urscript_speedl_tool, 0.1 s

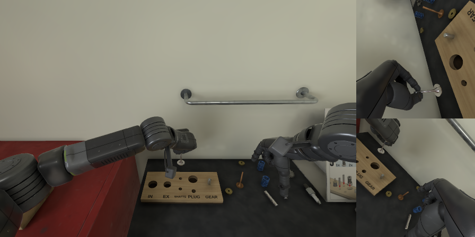R 229 340 311, 0 100 0, -19 0 98, 71, tips 15 -12 123, 15 106 124, 7 43 74, -10 40 67, -21 39 60. L 4 408 483, -18 82 54, -95 0 -31, 0, tips 15 -38 124, 16 -54 125, 7 -45 67, -10 -41 59, -22 -40 54. Base. Head 9 20. Camera 503, -1 48 88, 100 2 0

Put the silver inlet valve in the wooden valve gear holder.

speedl(in_tool([0.000, 0.000, 0.000, 0.00, 0.00, 0.00]), a=5) # right
rq_move(65) # right
set_thumb([0.000, 0.000, 0.000]) # right
set_index([0.000, 0.000, 0.000]) # right
set_middle([0.000, 0.000, 0.000]) # right
set_ring([0.000, 0.000, 0.000]) # right
set_little([0.000, 0.000, 0.000]) # right
speedl(in_tool([0.034, 0.079, -0.018, 0.00, 0.00, 0.00]), a=5) # left
rq_move(255) # left
set_thumb([0.000, 0.000, 0.000]) # left
set_index([0.000, 0.000, 0.000]) # left
set_middle([0.000, 0.000, 0.000]) # left
set_ring([0.000, 0.000, 0.000]) # left
set_little([0.000, 0.000, 0.000]) # left
set_base([0.000, 0.000, 0.00])
set_head([0.00, 0.00])
